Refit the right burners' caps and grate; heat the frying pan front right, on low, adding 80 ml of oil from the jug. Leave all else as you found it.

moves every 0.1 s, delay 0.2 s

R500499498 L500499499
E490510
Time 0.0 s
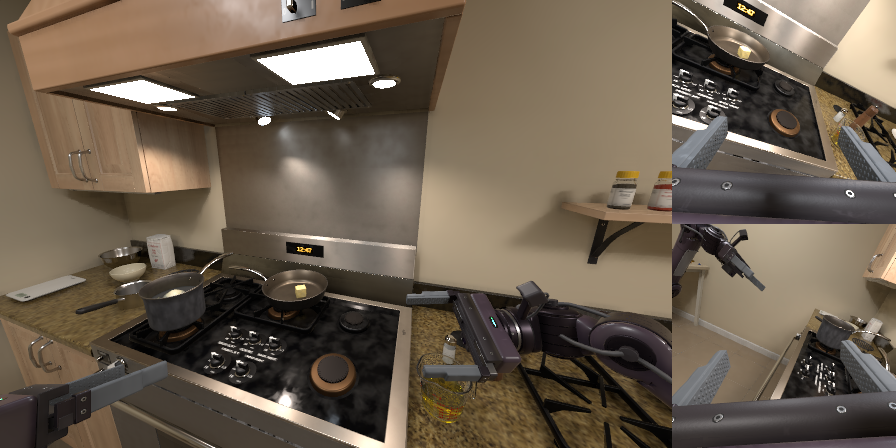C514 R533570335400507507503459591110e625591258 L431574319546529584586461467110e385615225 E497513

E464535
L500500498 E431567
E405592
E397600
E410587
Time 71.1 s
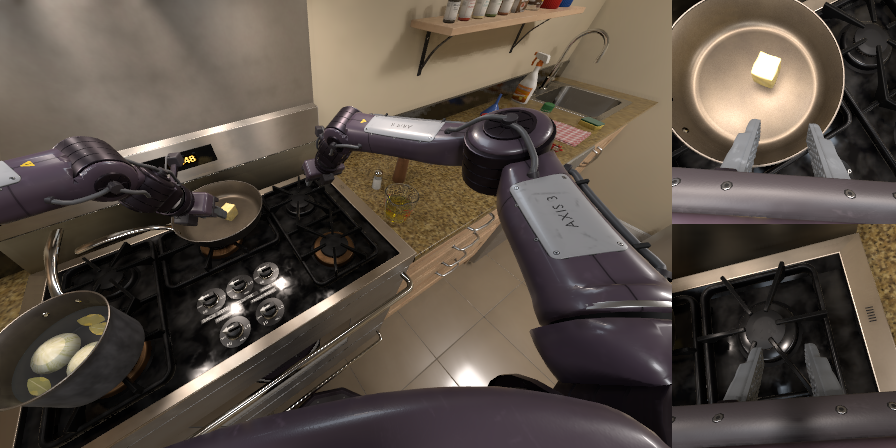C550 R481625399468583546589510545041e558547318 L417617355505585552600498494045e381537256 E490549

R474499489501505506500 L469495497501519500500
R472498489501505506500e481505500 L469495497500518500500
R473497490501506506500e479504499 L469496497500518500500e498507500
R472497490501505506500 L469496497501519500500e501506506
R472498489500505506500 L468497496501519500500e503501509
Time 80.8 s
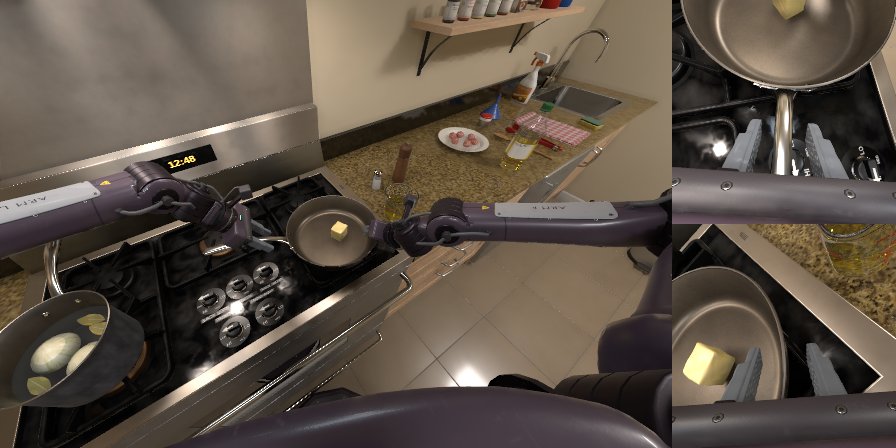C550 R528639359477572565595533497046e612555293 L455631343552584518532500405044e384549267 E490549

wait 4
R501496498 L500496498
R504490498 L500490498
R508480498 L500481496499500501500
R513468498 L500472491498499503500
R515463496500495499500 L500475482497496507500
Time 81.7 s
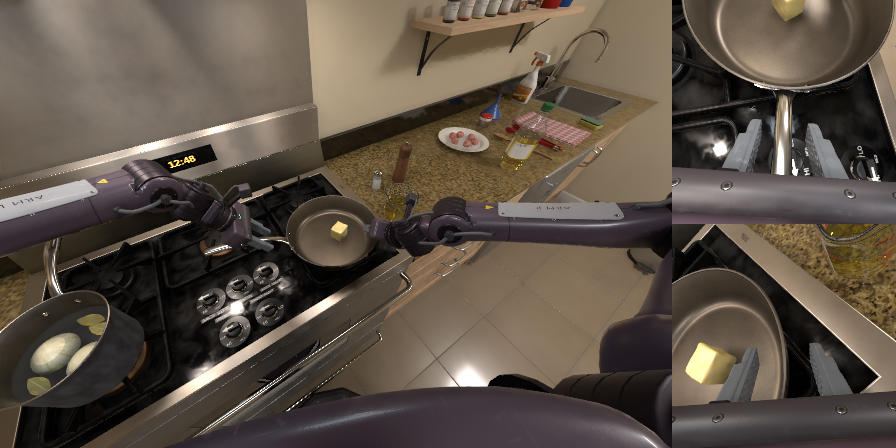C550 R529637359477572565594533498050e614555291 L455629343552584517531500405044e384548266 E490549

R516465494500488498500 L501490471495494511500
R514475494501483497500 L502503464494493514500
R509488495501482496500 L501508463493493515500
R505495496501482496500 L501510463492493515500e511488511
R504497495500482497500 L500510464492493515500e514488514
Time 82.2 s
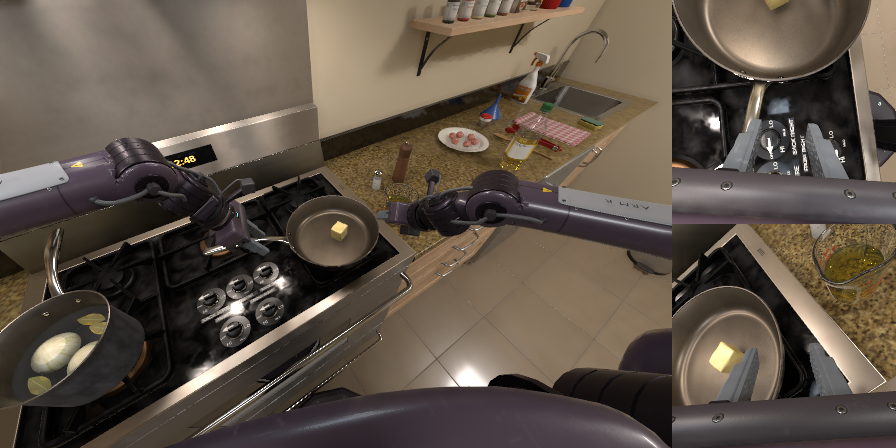C549 R537620357469572562595530513050e623553278 L455622332537592515539499408044e384542264 E490549

R505497495500482497500 L500511463493493515500e515491516
R506496494501482497500 L500513462493493515500e516494518
R505497493501482497500 L500521467494495512500e518501520
R505497493501482496500 L500533478496496508500e515510519
R505497494501482496500 L500539489498498504500
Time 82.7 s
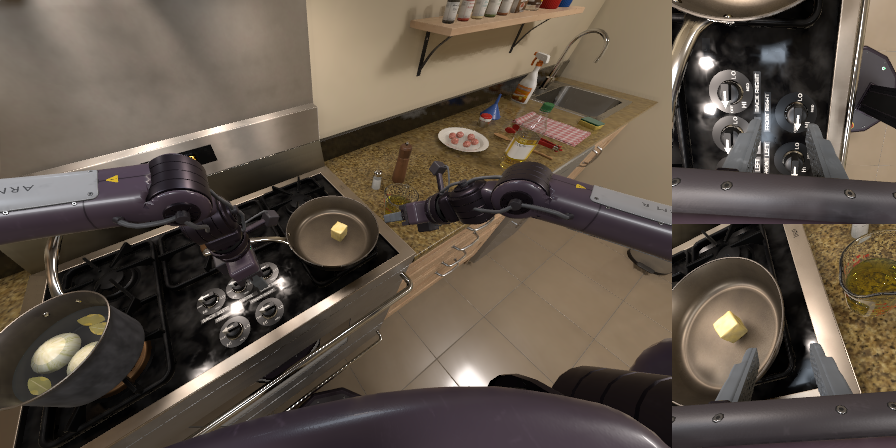C550 R540619355454574549586524545050e626554270 L456628312508600504552499414044e390537271 E490549

R505497494500482497500 L499540495
R505497494501482497500 L499534498
R505498493502482497500 L499526499500500500500
R505499492502482497500 L500519498
R506500492502482498500 L500514498
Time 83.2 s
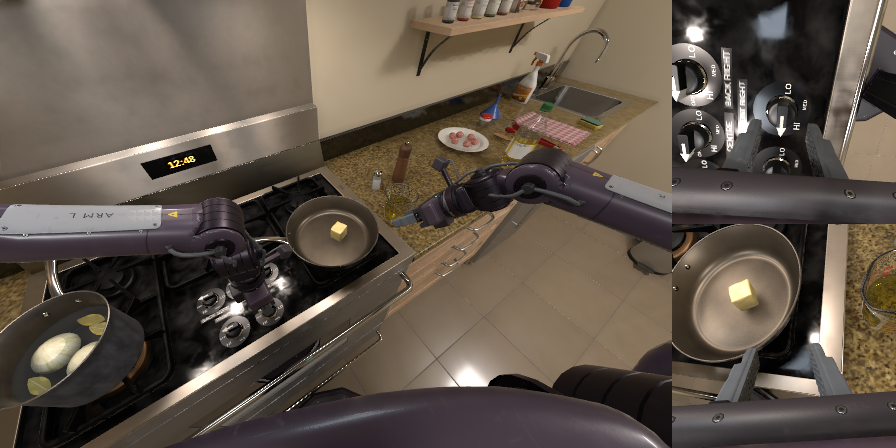C550 R543618352445577533567518572050e626554269 L456648306500600500555500416044e395546278 E490549

R506501493503482498500 L499510499
R506502494503482498500
R505502494503483498500 L499500499
R505501494502484499500
R504501494502487499500e496493509
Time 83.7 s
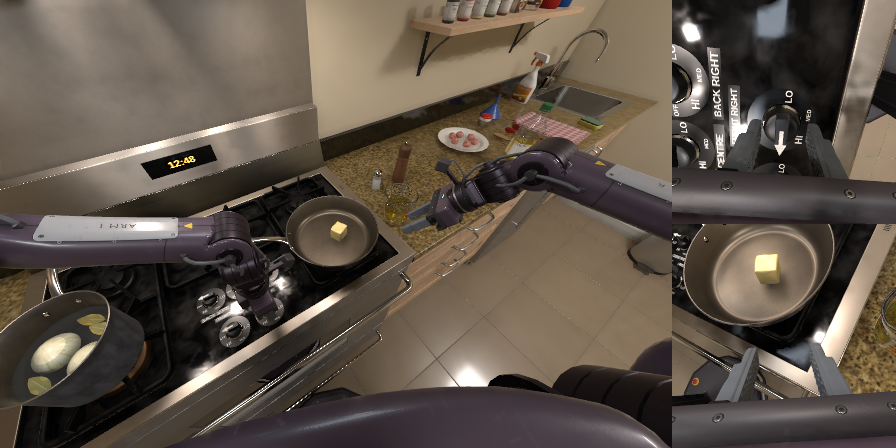C550 R547618349439578516539511591050e625554271 L456655306500600500555500416044e396550280 E490549

R503500496501491499500
R501499497501495499500
R500500498
hold
hold
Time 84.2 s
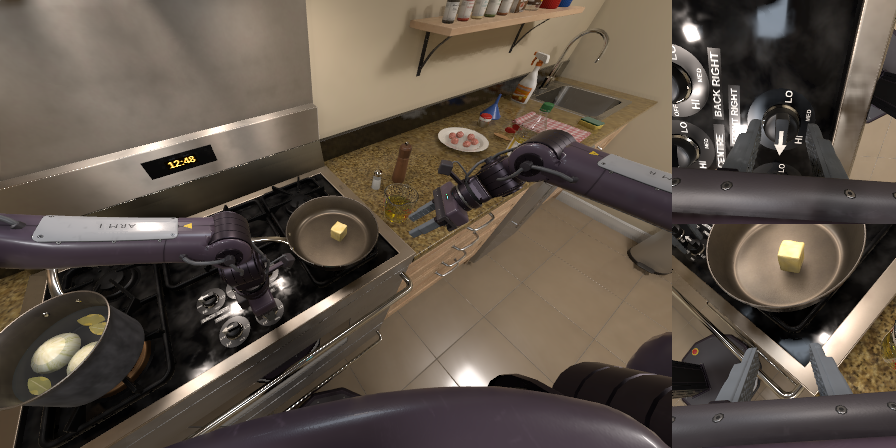C550 R549619347438578506519508598050e624552274 L456655306500600500555500416044e396550280 E490549

hold
hold
R497499499 L498500499
R496499498 L497500499
L497500499
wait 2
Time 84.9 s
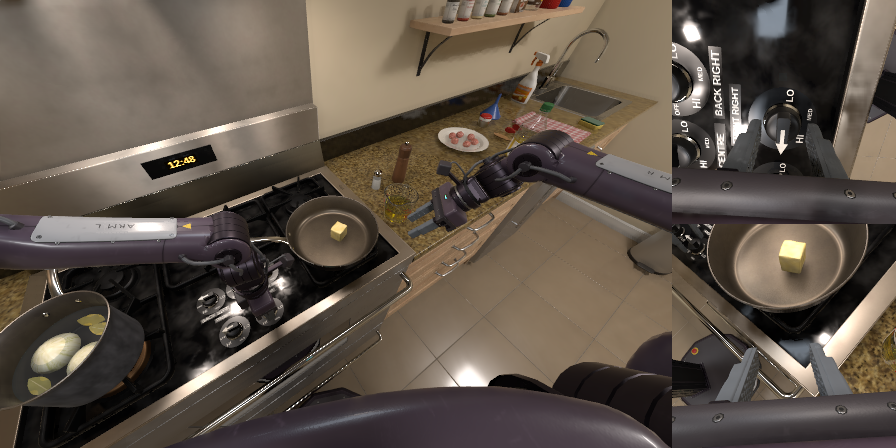C550 R548619347438579506519508598050e624551274 L455655306500600500555500416044e396550280 E490549

R500499499
L499500499500500500460
L498500498500500500460
L498499497500500500460
L498499498
L499500499500494500464
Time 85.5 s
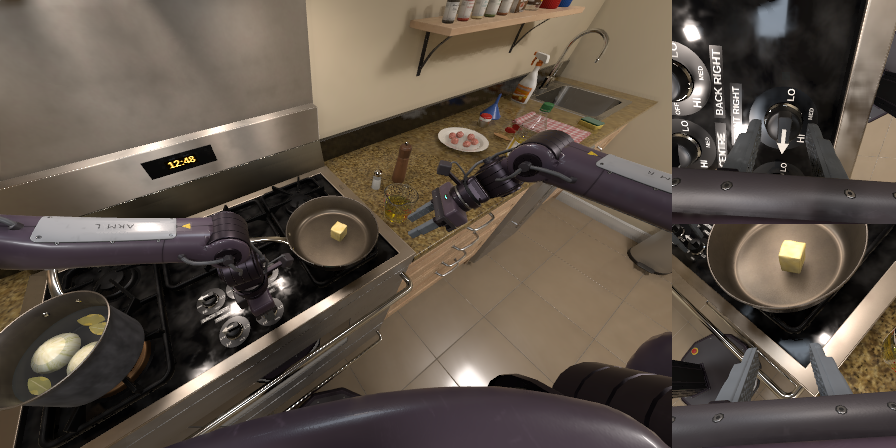C550 R548619347438578506519508598050e624551274 L455655306500600500555500416044e396550280 E490549

L499500499500483500500
L500500498500471500500
L500500499500461500500e499506500
L499500499500453499500
L499500499500449499500
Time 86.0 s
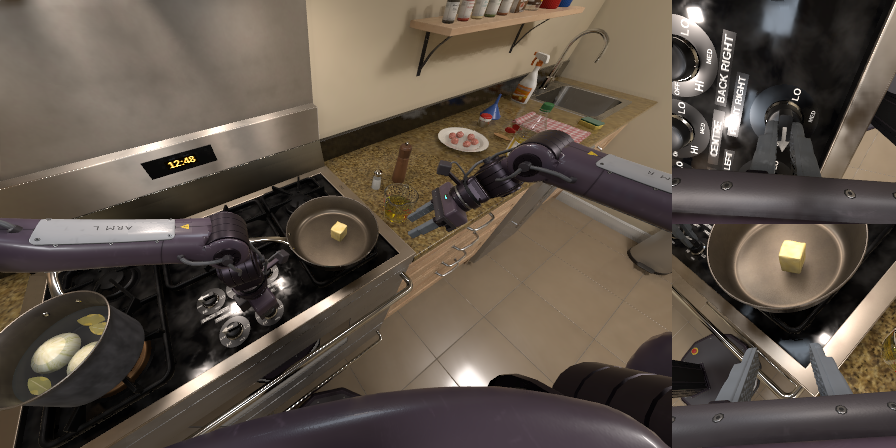C550 R548619347438579506519508598050e624551274 L455655306500600500573500432012e395551279 E490549

L498500500500447500500
L498500500500446500500e497509499
L497500500500446500500
L496500500500446500500
L495500500500446500500e498507498
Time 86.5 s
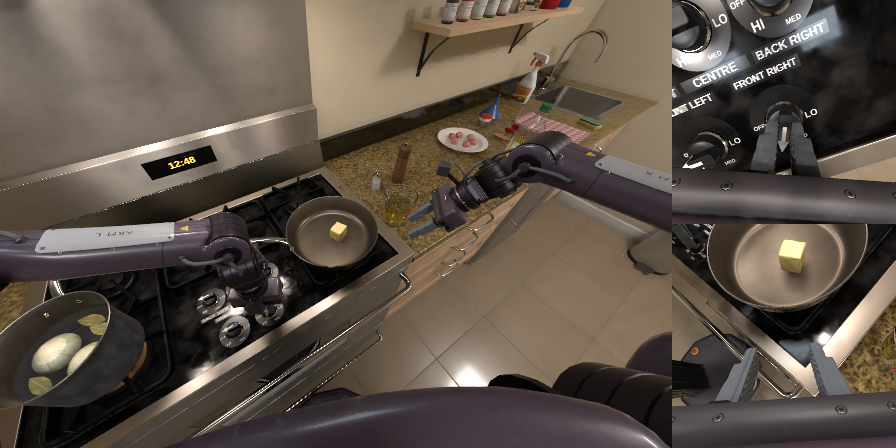C549 R548619347438578506519507598050e623552275 L455655306500600500598500520012e393556278 E490549

L495500499500446500500e498506498
L494500499500445500500e499502499
L494500498500445500500e502499501
L494500498500450501500e501501501
L493500497499459501500e500503500
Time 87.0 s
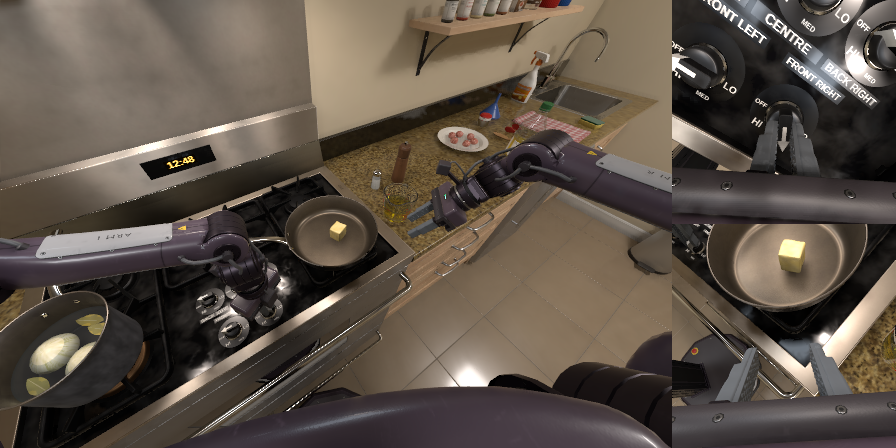C550 R548619347438578506519508598050e623551274 L455655306501600500534499594012e392560277 E490549

L493500496499469501500
L493500496499480501500
L493500495499490501500e502496502
hold
L493500495499499502500
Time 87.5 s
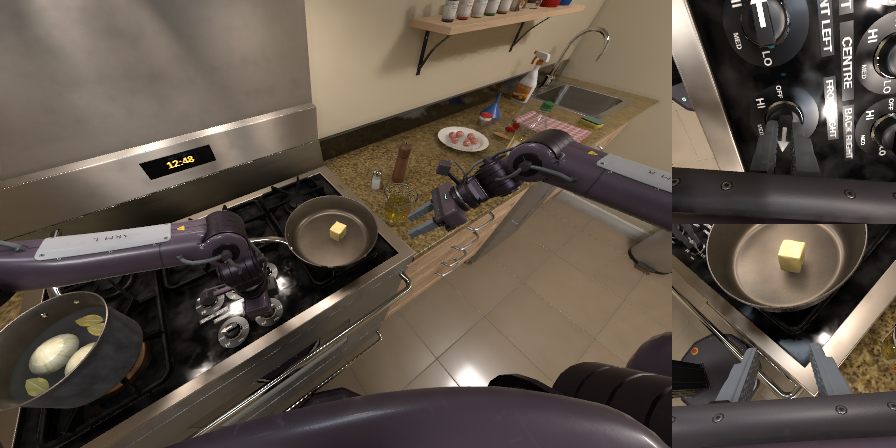C550 R548619347438578506519508598050e623551274 L455655306502600501466500594012e391561276 E490549

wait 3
L493500495499501502540
L493500495499501502540
L493500495499501502540
L493500495499500502540
L493500495499500502540
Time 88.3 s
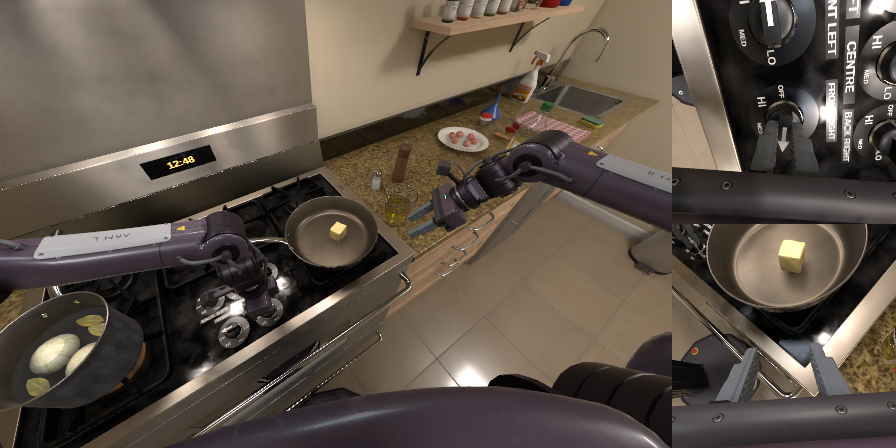C550 R548619347438578506519508598050e623551274 L456655307502600501463500593012e391560276 E490549

L499499498500501500530
hold
hold
hold
hold
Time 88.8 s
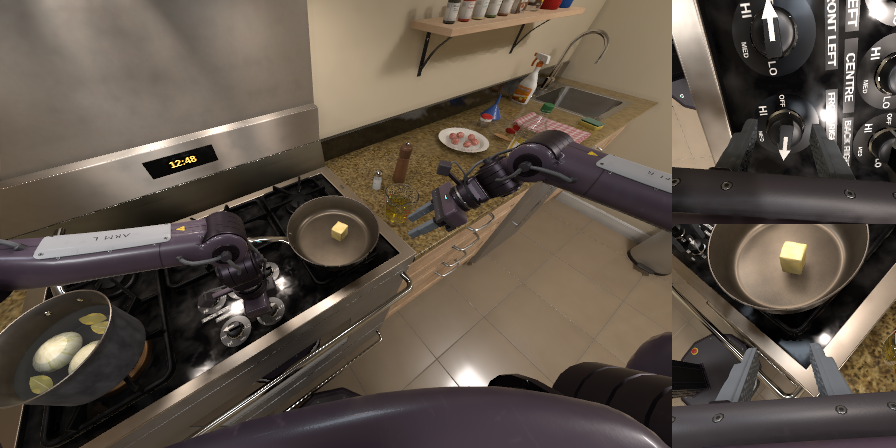C549 R548619347438579506519507598050e624552275 L455655306501600500463500593052e393560277 E490549

hold
hold
hold
hold
L499496499
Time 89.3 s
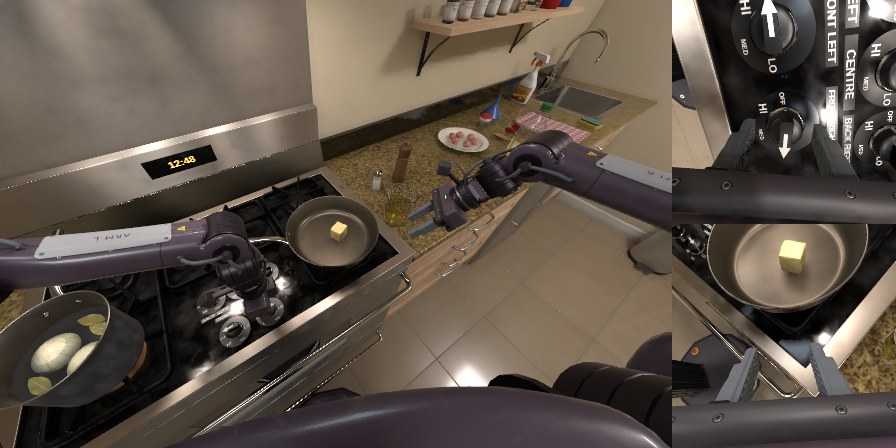C550 R548619347438579506519508598050e624552274 L455655306501600500463500593056e392560277 E490549

L499490499e501492501
L500485499502498498500e497488498
L502482500504496495500
L504485500506493491500
L505491501509491488500
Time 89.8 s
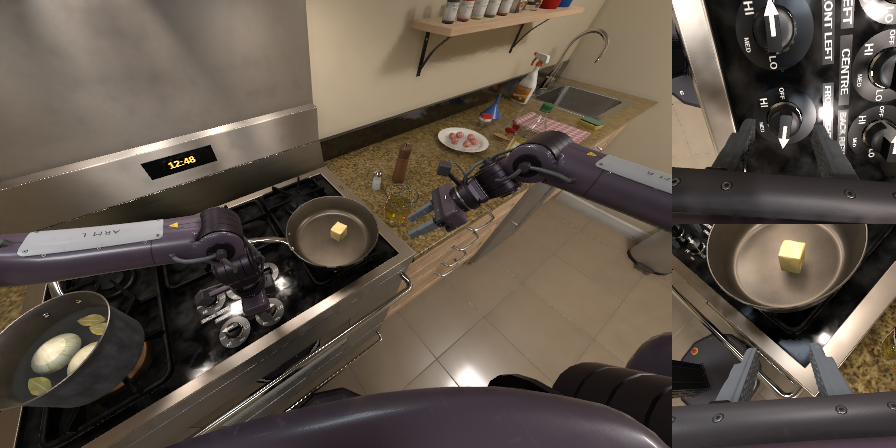C550 R548619347438579506519508598050e624551274 L455651306502600502461499592056e391556276 E490549

L506496502510490487500
L506496503510490487500
L506496502509490487500
L506496502510490487500
L505496503510490487500
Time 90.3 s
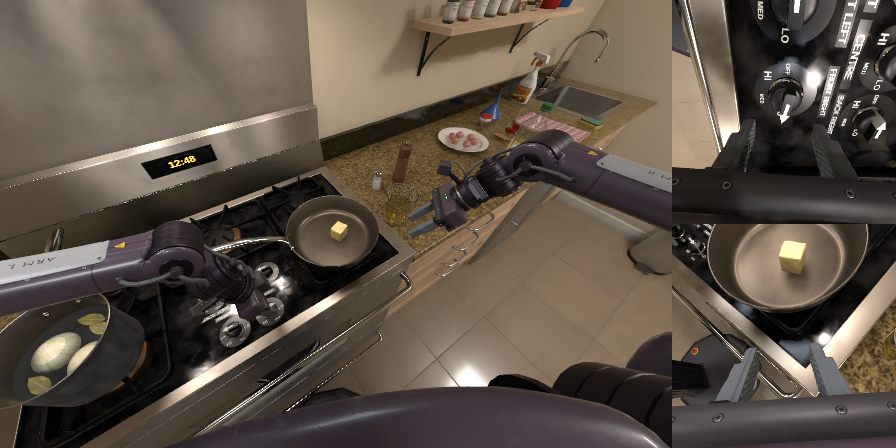C550 R548619347438579506519507598050e624551275 L459646308522595521445495583056e381559262 E490549

L505496502510491487500
L505496502510491487500
L505495502510490487500
L505495502509490488500
L504496502509491488500
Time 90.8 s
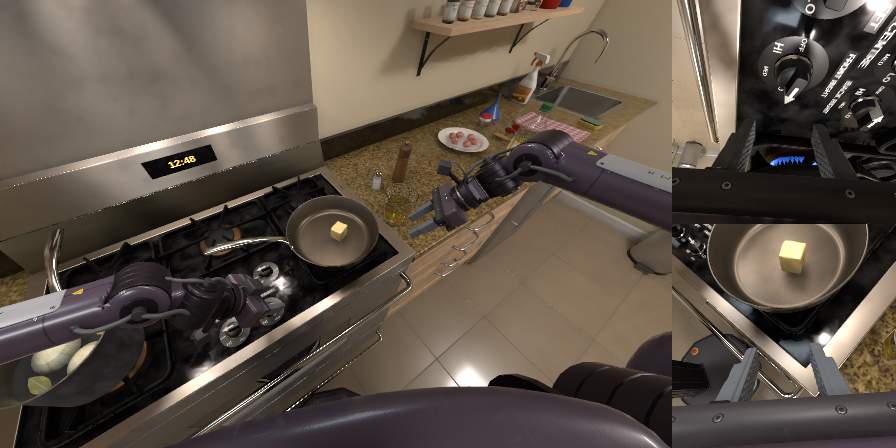C549 R548619347438579506519508598050e624551275 L462644310538582543429496571056e373563245 E490549

L503496501508493490500
L501497500505495494500
L501498500503498497500
L500499500501499498500
hold
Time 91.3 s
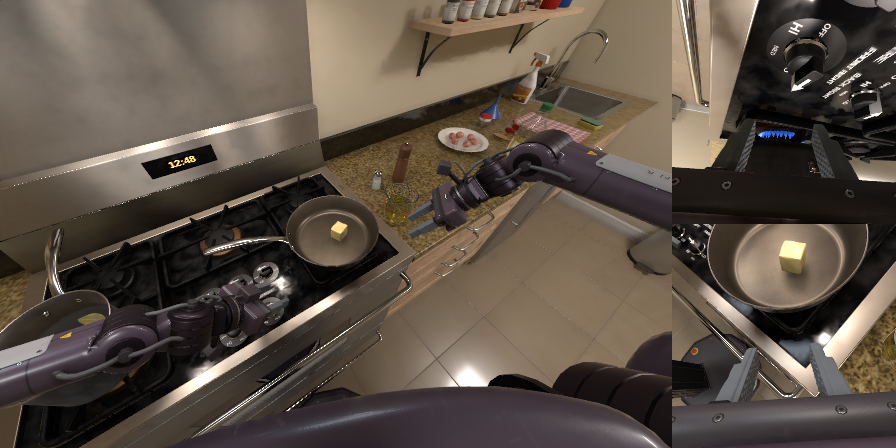C549 R548619348438579506519507598050e624551275 L464643311543569558420500560056e371567235 E490549

hold
hold
L500494498500500500540
R500499498500499500500 L500487498500500500540
R501499498500497500500 L499475499501501500540
R501500498501496500500 L498465500501502500540
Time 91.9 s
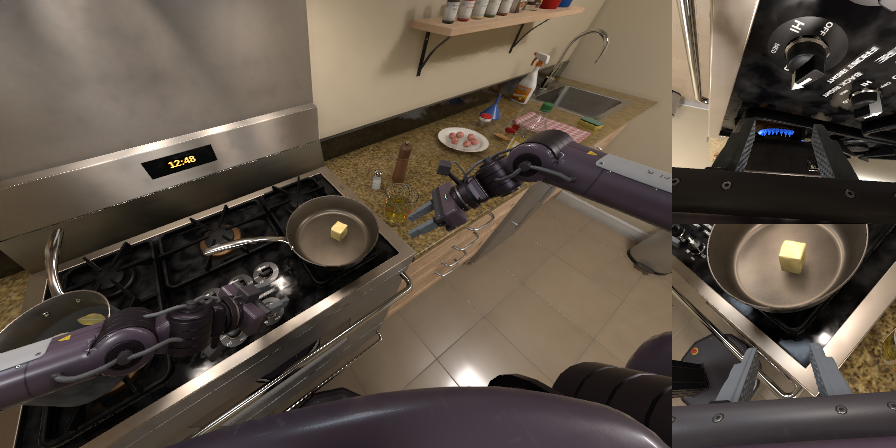C549 R548619347438579506519508598050e624551275 L464642311544568559420501560056e371566234 E490549

R501500497501495499500 L493458502500505500538
R503500496501494499500 L486457504500509500500
R503500496502493500500 L480468506500513500500
R503500496502492500500 L476480508500516499500
R503501496501491499500 L473488509500517499500
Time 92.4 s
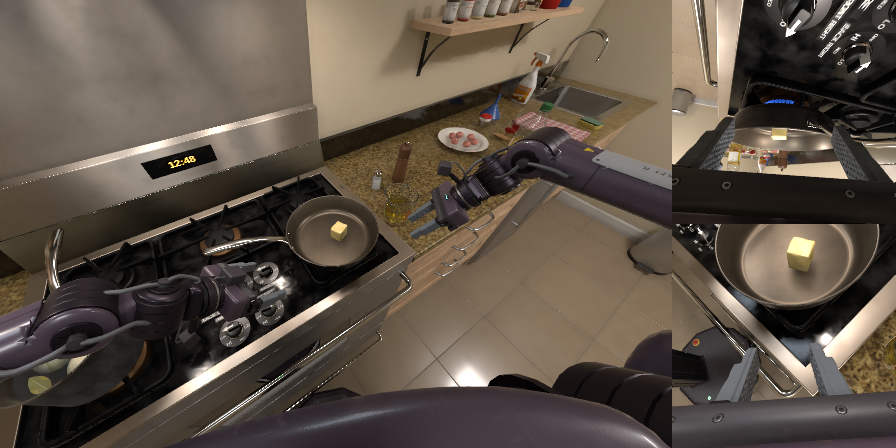C549 R549619347439579502511506599050e623551276 L460623313548567556425500566096e370560226 E490549

R503501497501491499500 L472492509500518499500
R503500497502491499500 L473494509501518499500
R504500496502491499500 L474494508501517499500
R504500495502491499500 L474494507500517499500e501495518
R504500495501492499500 L473494507500517499500
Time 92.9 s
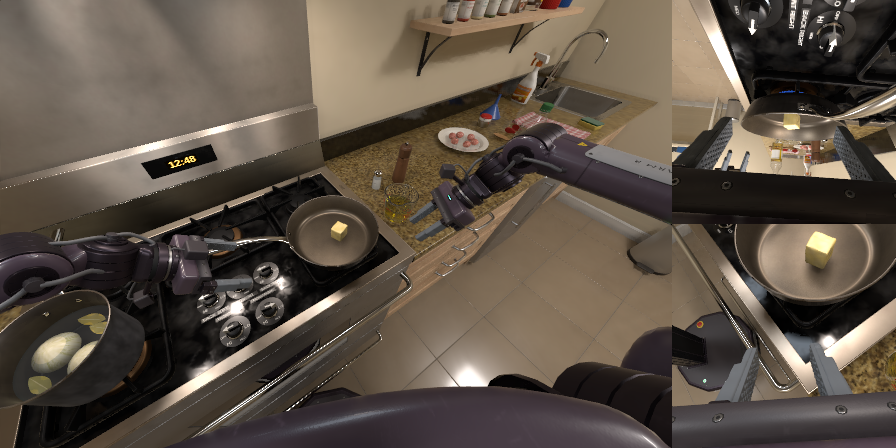C549 R551620345440580494495503600050e622550279 L446616317565566538449500586100e370558223 E490549

R504500496501493499500 L473494508501517499500
R503500497501493499500 L474495507501517499500
R503500498501494500500 L476495507500516499500
R502500497501496500500 L479496505500514500500
R501500497 L485496503500509500500
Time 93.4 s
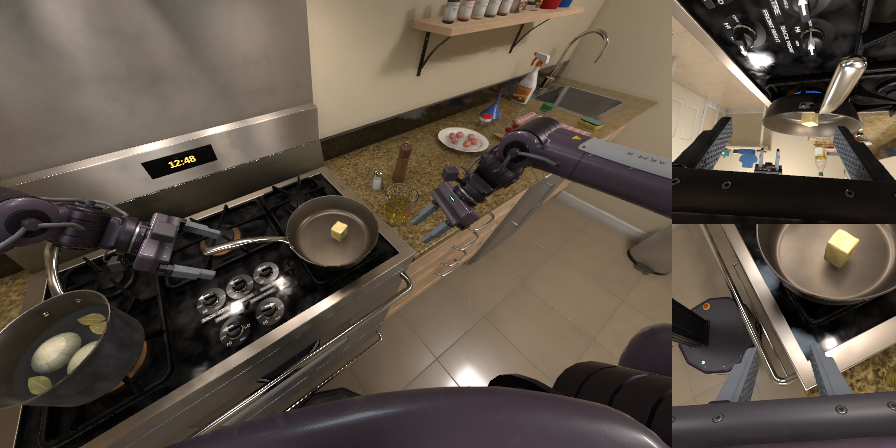C549 R553620344442581487480501598050e620548282 L431613322575565516480500598100e371555234 E490549

R501500498500498500500 L492497501500505500500
R501499498 L497499499500503500500
L499500499
hold
hold
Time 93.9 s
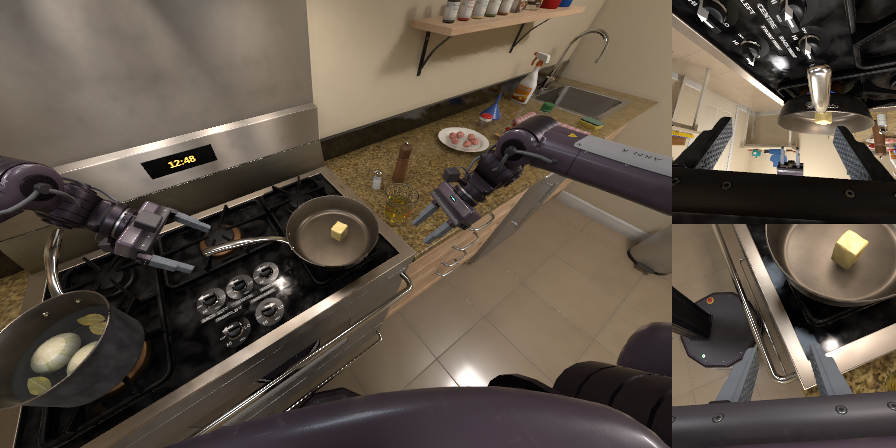C550 R554620343443581485475500597050e619547283 L424612324577564503495500600100e373552244 E490549

hold
hold
R501500498 L501499498
hold
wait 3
R500499499 B500497502
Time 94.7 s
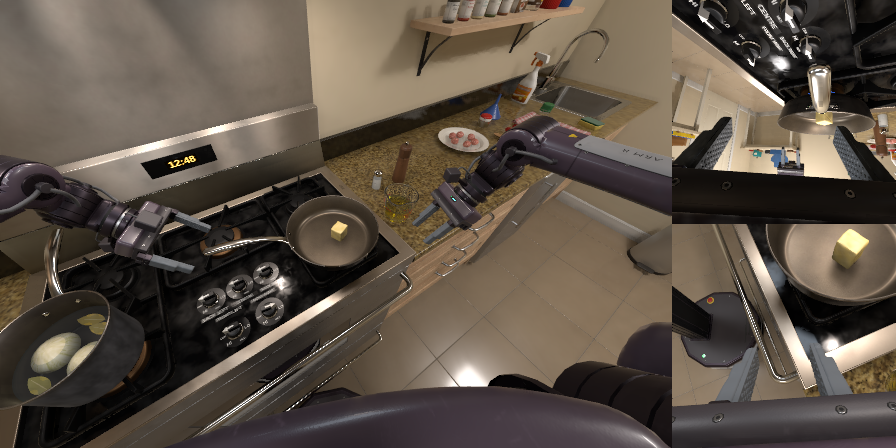C550 R554621343443581485475500597050e619547283 L424612324577564503496500600100e373552244 E490549

B500491507
B500485512
B500479516
B500473520
B500467525
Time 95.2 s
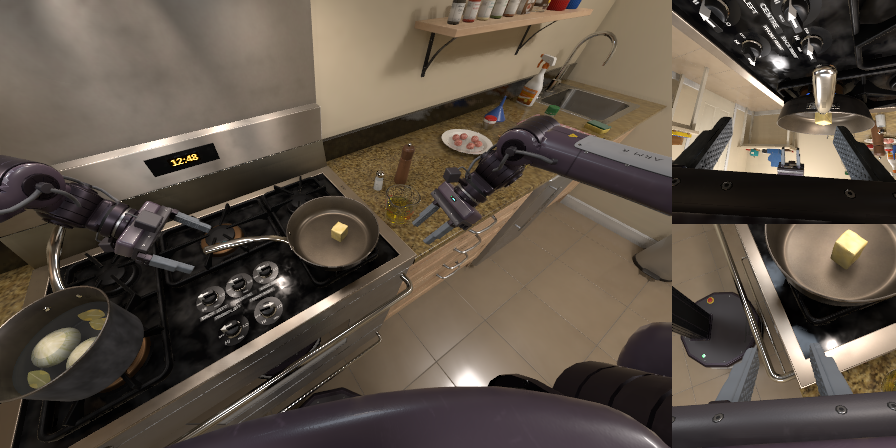C549 R555620343443581485475500597050e620547282 L425612324577564503496500600100e373552245 E490549

B500462530
B500457534
B500453537
B500449540
B501445542
